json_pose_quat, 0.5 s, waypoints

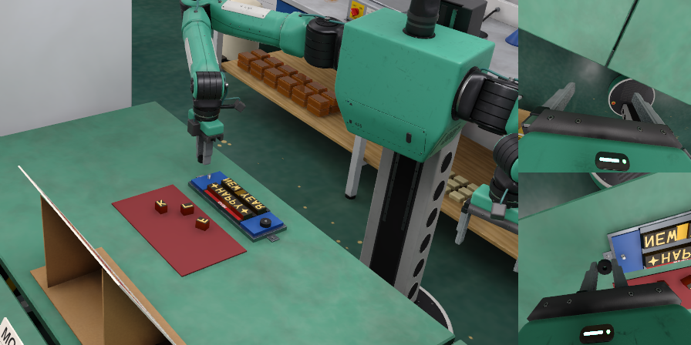R 393 -377 63, 0 0 -100, 33 94 0, 26. L 467 423 233, 0 0 -100, 0 -100 0, 110. Base. Camera 1672 721 1055, -70 -50 -52, -62 78 9
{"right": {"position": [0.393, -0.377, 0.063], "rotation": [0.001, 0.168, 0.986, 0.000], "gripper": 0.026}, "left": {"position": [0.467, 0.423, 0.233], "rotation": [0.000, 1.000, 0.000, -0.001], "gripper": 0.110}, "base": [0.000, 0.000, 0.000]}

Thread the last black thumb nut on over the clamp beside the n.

{"right": {"position": [0.409, -0.342, 0.059], "rotation": [-0.001, -0.276, 0.961, 0.003], "gripper": 0.000}, "left": {"position": [0.467, 0.424, 0.233], "rotation": [0.000, 1.000, 0.001, 0.001]}}
